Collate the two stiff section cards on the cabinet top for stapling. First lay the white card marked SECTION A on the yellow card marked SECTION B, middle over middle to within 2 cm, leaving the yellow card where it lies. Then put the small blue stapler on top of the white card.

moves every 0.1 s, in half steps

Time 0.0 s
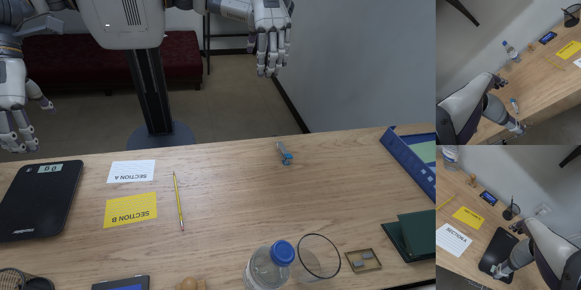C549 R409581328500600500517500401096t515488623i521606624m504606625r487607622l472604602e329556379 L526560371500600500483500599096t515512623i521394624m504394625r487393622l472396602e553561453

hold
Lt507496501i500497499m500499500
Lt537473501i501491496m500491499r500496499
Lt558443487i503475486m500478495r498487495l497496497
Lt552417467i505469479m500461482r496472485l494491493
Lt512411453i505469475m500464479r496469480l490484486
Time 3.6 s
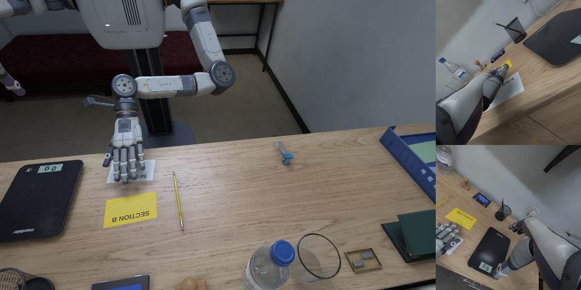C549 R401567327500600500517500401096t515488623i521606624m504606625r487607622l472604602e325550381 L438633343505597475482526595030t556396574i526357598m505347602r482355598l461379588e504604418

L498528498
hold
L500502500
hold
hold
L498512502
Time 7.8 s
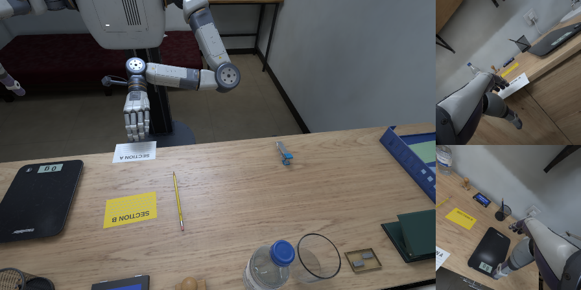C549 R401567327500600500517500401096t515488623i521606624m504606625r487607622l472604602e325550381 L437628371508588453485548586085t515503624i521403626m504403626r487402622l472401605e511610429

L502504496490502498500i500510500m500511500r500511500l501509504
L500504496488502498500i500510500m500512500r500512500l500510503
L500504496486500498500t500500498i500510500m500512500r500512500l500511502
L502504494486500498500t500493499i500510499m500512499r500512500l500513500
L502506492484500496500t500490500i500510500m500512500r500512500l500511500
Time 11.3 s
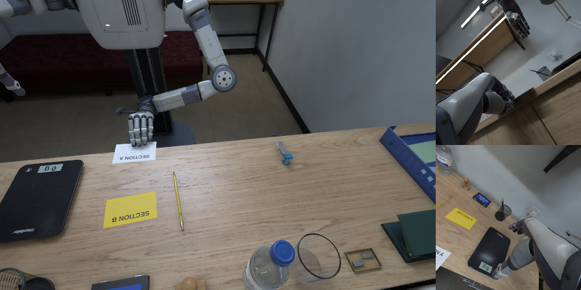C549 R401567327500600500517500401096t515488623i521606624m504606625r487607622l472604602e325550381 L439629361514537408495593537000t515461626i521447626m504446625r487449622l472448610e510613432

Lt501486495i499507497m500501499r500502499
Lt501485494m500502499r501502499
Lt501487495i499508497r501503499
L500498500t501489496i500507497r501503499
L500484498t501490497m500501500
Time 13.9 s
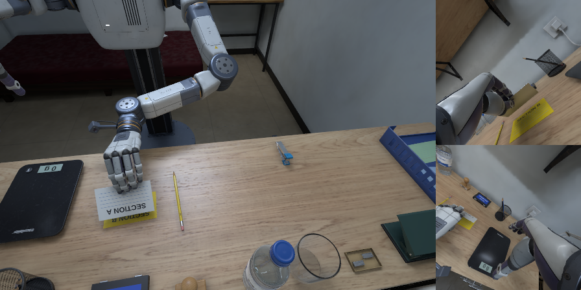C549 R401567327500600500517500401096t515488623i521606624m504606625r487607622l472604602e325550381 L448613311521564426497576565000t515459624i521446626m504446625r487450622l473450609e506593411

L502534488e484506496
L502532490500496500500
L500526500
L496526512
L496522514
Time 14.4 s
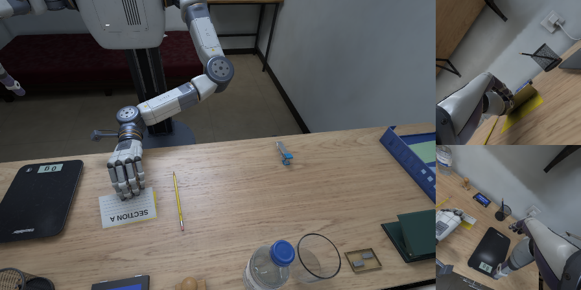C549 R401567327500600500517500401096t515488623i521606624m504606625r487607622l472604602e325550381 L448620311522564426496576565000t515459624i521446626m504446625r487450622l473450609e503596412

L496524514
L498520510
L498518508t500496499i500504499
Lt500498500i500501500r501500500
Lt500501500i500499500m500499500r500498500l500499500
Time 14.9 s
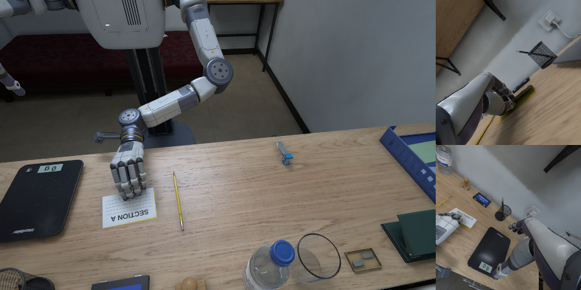C549 R401567327500600500517500401096t515488623i521606624m504606625r487607622l472604602e325550381 L448624313522564426496576565000t515460625i521445626m504446625r488451622l473450609e503598413

Lt500502500i500497500m500496500r500496500l500496500
Lt500505499i500494500m500494500r499494500l500495500
Lt500507499i500491499m500494500r500489500l500489500
L500500500i500494499l500492500
Li500498499l500494500
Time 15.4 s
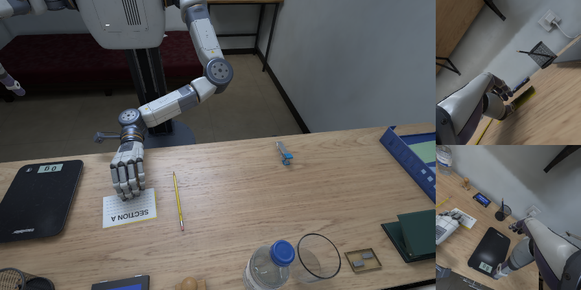C549 R401567327500600500517500401096t515488623i521606624m504606625r487607622l472604602e325550381 L448624313522564426496576565014t515467624i521437625m504439625r487439621l473440609e503598413

Lt500501500i500501500l500495500
hold
hold
L502502498516500504500
L502502496530500507500e508478488
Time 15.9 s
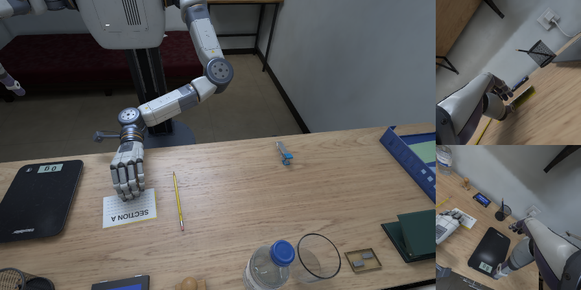C549 R401567327500600500517500401096t515488623i521606624m504606625r487607622l472604602e325550381 L448625313521569430495572569013t515467624i521439625m504439625r488438621l473436609e503598413

L502500498540500509500t500501501
L500500500542500509500
L498500504542500509500
L496498508542500509500t499504501
L496496512542500509500
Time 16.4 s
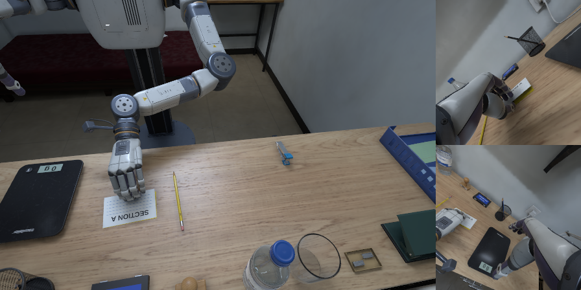C549 R401567327500600500517500401096t515488623i521606624m504606625r487607622l472604602e325550381 L447625315515590459490543590013t515467624i521439625m504439625r488438622l473436609e504592409

L498488512538500509500t500510501i500494500m500494501r500494500l500494500e500468480
L502470514526492508500t500517500i500487500m500487501r500490500l500489500e500468482
L508450516514482506500t500513500r500489500l500489500
L524434524506472504500t500507500r500492500l500492500
L545430529504464504500t500501500
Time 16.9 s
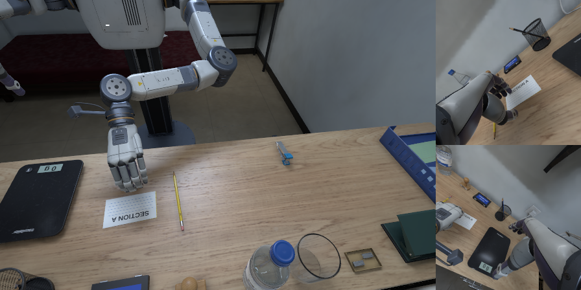C549 R401567327500600500517500401096t515488623i521606624m504606625r487607622l472604602e325550381 L449617319513596475478527594040t515482625i521426625m504427626r487427622l473424609e504585406

L569442533506460506500
L585462533506460506500e536486511
L597480532506460506500e542490517
L601490530506460504500e542494521
L601496528506460504500e538500523
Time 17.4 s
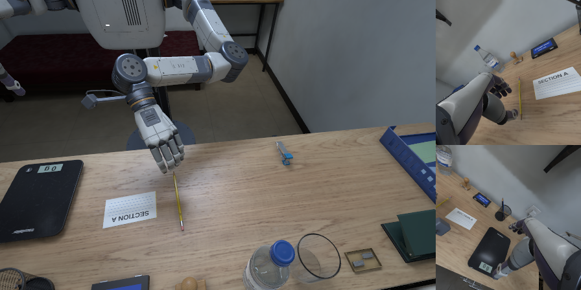C549 R401567327500600500517500401096t515488623i521606624m504606625r487607622l472604602e325550381 L469608328515598484447521582041t515481625i521426625m504426626r487425622l473423609e512582409

L603498528506460504500e538498523
L601500528506460506500
L601498528506460506500
L601498528506460506500
L603498530506460504500
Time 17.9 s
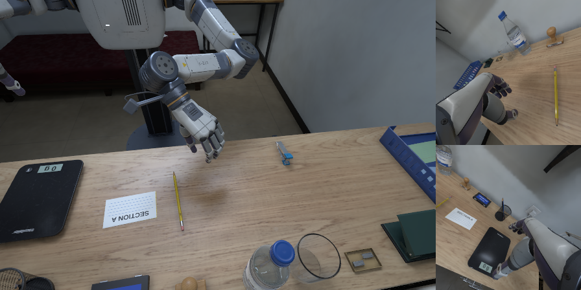C549 R401567327500600500517500401096t515488623i521606624m504606625r487607622l472604602e325550381 L497607336513599494420514558041t515481625i521426625m504426626r487425622l473423609e521582415

L603500530506460504500
L601500528506460504500e532490523
L601498528506460506500e530486521
L601496528506460506500e528488522
L601498530506460504500e526488522
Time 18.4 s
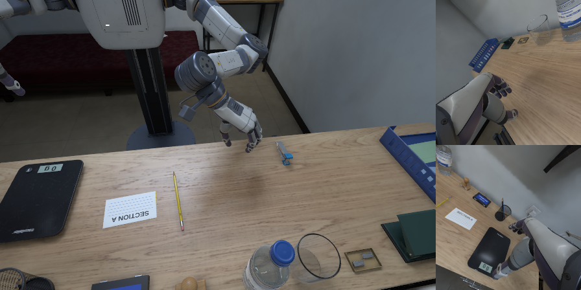C549 R401567327500600500517500401096t515488623i521606624m504606625r487607622l472604602e325550381 L521607344509600503404507528041t515481625i521426625m504426626r487425622l473423609e529581421

L601500528506460504500e530476521
L603500528504460504500e532468519
L601504528504462506500e530470521
L595510528504476504500e528482528
L588518526e529494536
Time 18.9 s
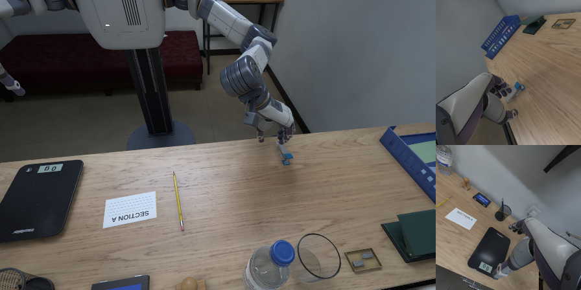C549 R401567327500600500517500401096t515488623i521606624m504606625r487607622l472604602e325550381 L543608350503600508400503501041t515481625i521426625m504426626r487425622l473423609e536575426

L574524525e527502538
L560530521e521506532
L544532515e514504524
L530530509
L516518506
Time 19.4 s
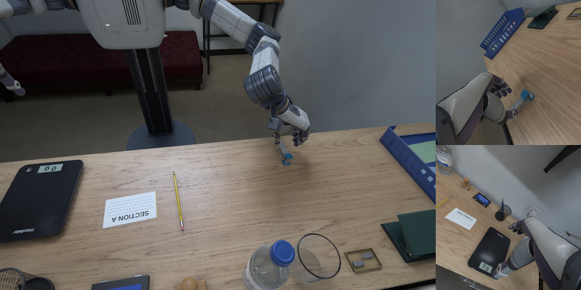C549 R401567327500600500517500401096t515488623i521606624m504606625r487607622l472604602e325550381 L558616355503600509400503501041t515481625i521426625m504426626r487425622l473423609e541576433

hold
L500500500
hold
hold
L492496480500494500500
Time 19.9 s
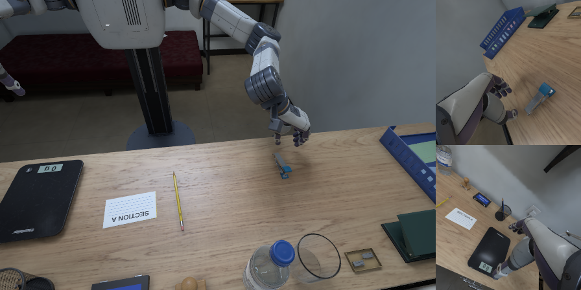C549 R401567327500600500517500401096t515488623i521606624m504606625r487607622l472604602e325550381 L558616355503600509400503501041t515481625i521426625m504426626r487425622l473423609e541576434

L485496458500490500500
L481506444500490500500
L481522448500490498500
L487536466
L496544486
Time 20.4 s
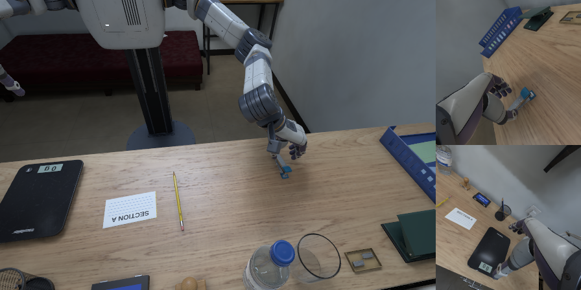C549 R401567327500600500517500401096t515488623i521606624m504606625r487607622l472604602e325550381 L554620344503600509400504493041t515481625i521426625m504426626r487425622l473423609e532577422

L502540500
L500532502
L500518500
hold
hold
hold
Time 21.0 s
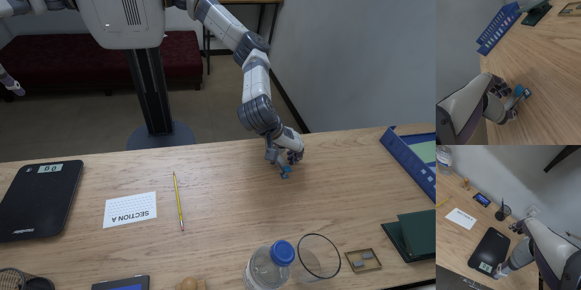C549 R401567327500600500517500401096t515488623i521606624m504606625r487607622l472604602e325550381 L554626344503600509400504493041t515481625i521426625m504426626r487425622l473423609e531579422

Lt500493500i500505500m500506500r500505500l500504500
hold
Lt500493500i500505500m500506500r500505500
Lt500494500i500505500m500506500r500505500l500504500
Lt500494500i500505500m500506500r500505500l500504500
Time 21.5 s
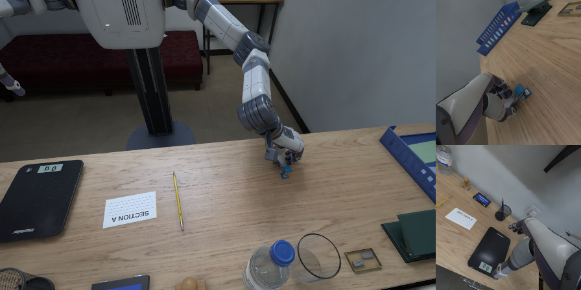C549 R401567327500600500517500401096t515488623i521606624m504606625r487607622l472604602e325550381 L554626345503600509400504493027t515474625i521431625m504433626r488431622l472427609e531579422

Lt500495500i500505500m500506500r500505500l500504500
Lt500495499i500505500m500506499r500505500l500505500
Lt500494500i500505500m500506500r500505500l500505500
Li500505500m500506500r500505500l500506500
Lt500501500i500505500m500501500r500505500l500506500
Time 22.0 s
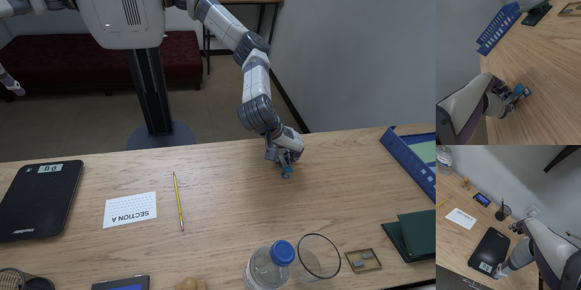C549 R401567327500600500517500401096t515488623i521606624m504606625r487607622l472604602e325550381 L554626345503600509400504493012t515467625i521440626m504441627r487440622l472436610e531579422

Li500505500r500505500l500506500
Lt500495499i500501500m500503499r500507500l500509500
Lt501490498i500501499m500504499r500506500
Lr500502500
Lt500492498i500502499r500501500
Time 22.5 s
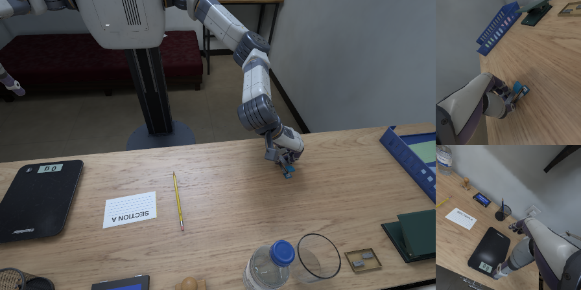C549 R401567327500600500517500401096t515488623i521606624m504606625r487607622l472604602e325550381 L554626345503600509400504493011t516466625i521440626m503442626r487446622l472446610e531579422

Li500504499m501503499
hold
Lr500502499
L498490498
L498472492
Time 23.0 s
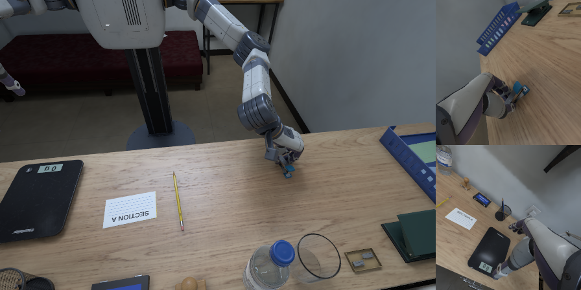C549 R401567327500600500517500401096t515488623i521606624m504606625r487607622l472604602e325550381 L554625345503600509400504493010t516467625i521440626m504442626r487446622l472446610e531579422

L484456480500506500500t498494498
L459452469500520500500
L435462461500532500500e492486484
L419478459500540500500e492492488
L411492460500542500500
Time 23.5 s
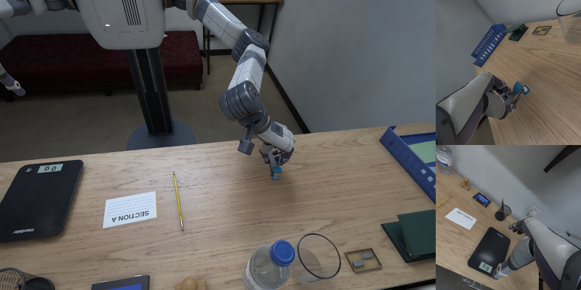C549 R401567327500600500517500401096t515488623i521606624m504606625r487607622l472604602e325550381 L541616336505600508401504515011t516467625i521441626m504443626r487446622l472446610e529576419

L407500460500544502500
L409500462500542502500
L409500464500542500500
L407500466500542500500
L407500468500542500500e480500484
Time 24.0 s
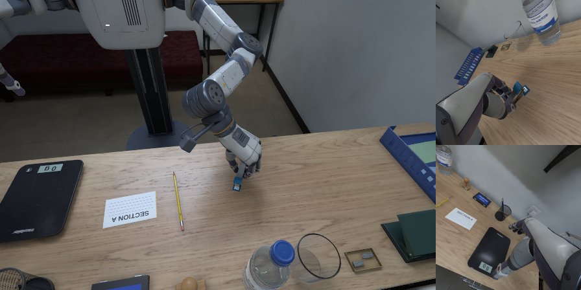C549 R401567327500600500517500401096t515488623i521606624m504606625r487607622l472604602e325550381 L518616327508600506413504550011t516467625i521441626m504443626r487446622l472446610e524577415

L405500470500542500500e480498484
L407500472500542500500e480498484
L405500472500544502500
L407500472500544502500
L405500472498542502500
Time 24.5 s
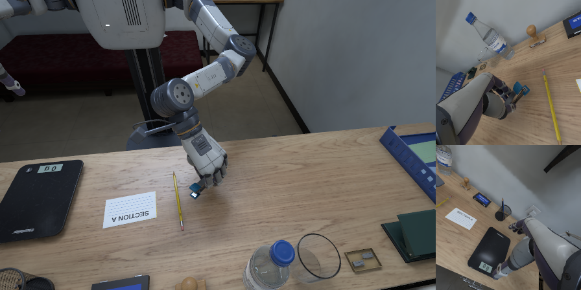C549 R401567327500600500517500401096t515488623i521606624m504606625r487607622l472604602e325550381 L496616319509600503437503578011t516467625i521441626m504443626r487446622l472446610e518577410

L405500472498542500500
L405500472500542500500
L407500470500542500500
L407500470500542502500e464492479
L407500472500542502500
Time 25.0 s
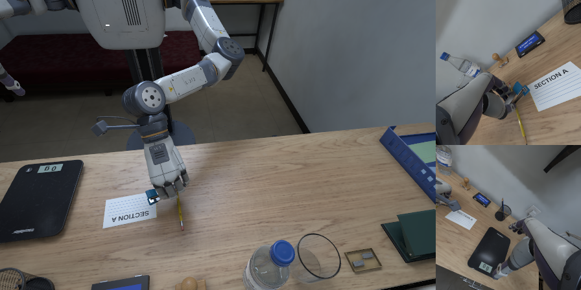C549 R401567327500600500517500401096t515488623i521606624m504606625r487607622l472604602e325550381 L472616312509600500469503595011t516467625i521441626m504443626r487446622l472446610e508578405

L414500474498540500500
L418504475498536500500
L430510479500526500500
L442520483
L458528487
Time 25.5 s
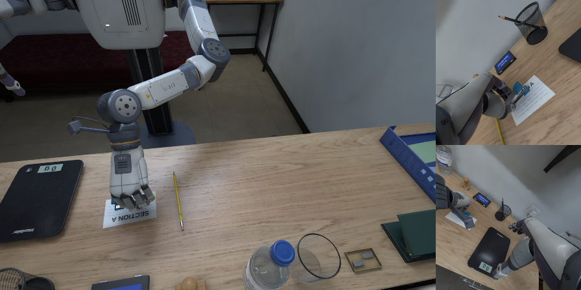C549 R401567327500600500517500401096t515488623i521606624m504606625r487607622l472604602e325550381 L455619306509600498490503599011t516467625i521441626m504443626r487446622l472446610e498577400

L474534492
L488532496
L496526498
L500516500
L500506500
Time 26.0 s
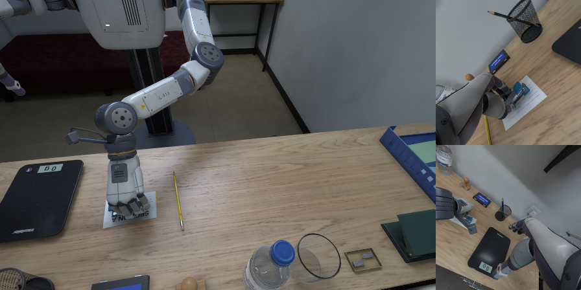C549 R401567327500600500517500401096t515488623i521606624m504606625r487607622l472604602e325550381 L452625305509600498490503599011t516467625i521441626m504443626r487446622l472446610e493580399

hold
L500500500
hold
Lt499495499i500502499
Lt500498500i500501500m500501500r500501500
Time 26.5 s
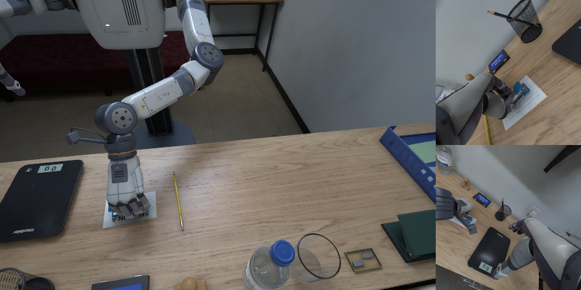C549 R401567327500600500517500401096t515488623i521606624m504606625r487607622l472604602e325550381 L452625305509600498490503599011t516467625i521441625m504443626r487446622l472446610e493580399

Lt500501500i500499500m500499500r500499500l500499500
Lt500503500i500497500m500496500r500496500l500496500
Lt500505500i500495500m500494500r500495500l500494500
Lt499511499i500488499m500487499r500487500l500483500
Lt499508499i500491500m500490499r501489500
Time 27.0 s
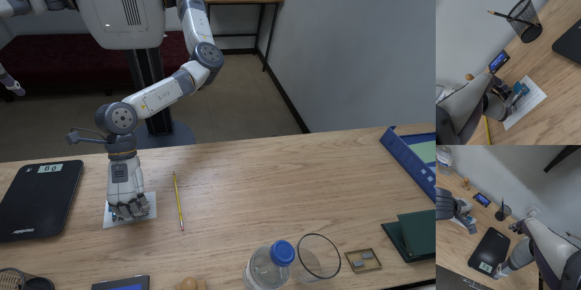C549 R401567327500600500517500401096t515488623i521606624m504606625r487607622l472604602e325550381 L452625305509600498490503599027t515475625i522433625m504433626r487437622l472435610e493580399

Lt499504499r501491500
Lm500498500r500494500l501496499
Lt500499500
L500498500t500505500i499495500m500495500r500492500l500494500
L500482500t500511500i499489500m500489500r500488500l500490500
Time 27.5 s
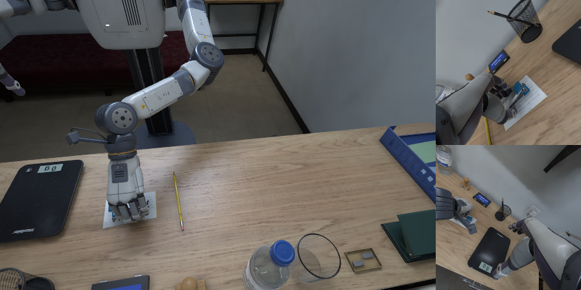C549 R401567327500600500517500401096t515488623i521606624m504606625r487607622l472604602e325550381 L452625305509600498490503599037t515479624i521427626m504427625r487426622l472425609e493580400

L500462502e510478496
L504440506i500494500m500493500l500494500
L510426514l500497500
L516420528l500498500
L525420540
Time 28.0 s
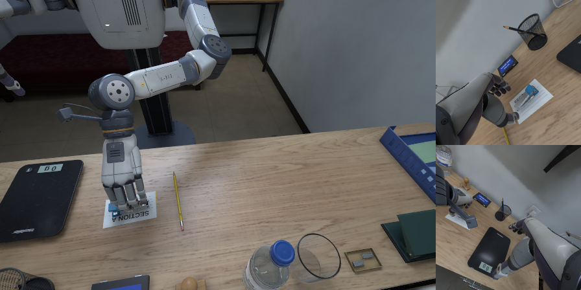C549 R401567327500600500517500401096t515488623i521606624m504606625r487607622l472604602e325550381 L454609309509600497490504599055t515488624i521419626m504418625r487418622l472416609e498574399

L531434551
L535446555
L533460553e556488523
L529468548
L525474540
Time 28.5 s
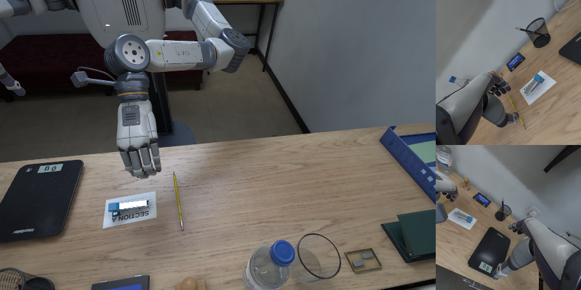C549 R401567327500600500517500401096t515488623i521606624m504606625r487607622l472604602e325550381 L462597322509600497490504599055t515488624i521419626m504418625r487418622l472416609e512571404

L521480532
L512488520
hold
hold
hold
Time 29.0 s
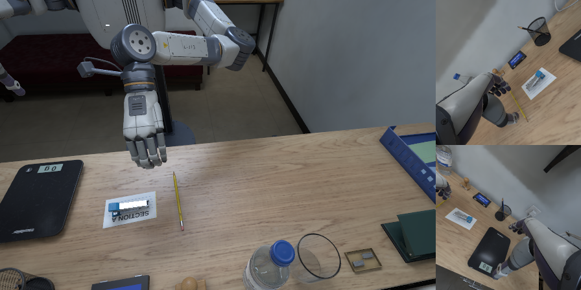C549 R401567327500600500517500401096t515488623i521606624m504606625r487607622l472604602e325550381 L464595325509600498490503599055t515488624i521419626m504418625r487418622l472416609e516570406

hold
hold
hold
hold
hold
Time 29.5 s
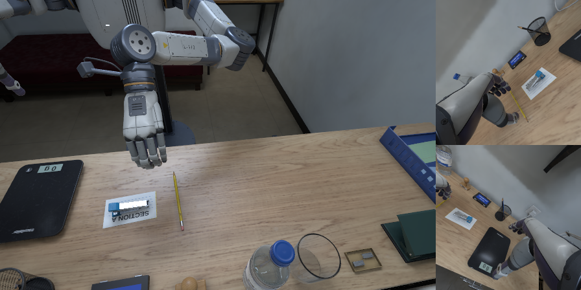C549 R401567327500600500517500401096t515488623i521606624m504606625r487607622l472604602e325550381 L464595325509600498490503599055t515488624i521419626m504418625r487418622l472416609e515570406

hold
hold
hold
hold
hold
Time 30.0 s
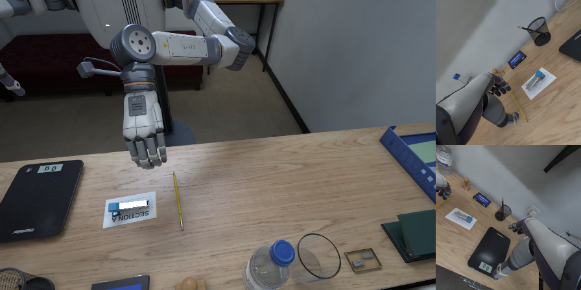C549 R401567327500600500517500401096t515488623i521606624m504606625r487607622l472604602e325550381 L464595325509600498490503599055t515488624i521419626m504418625r487418622l472416609e515570406

done
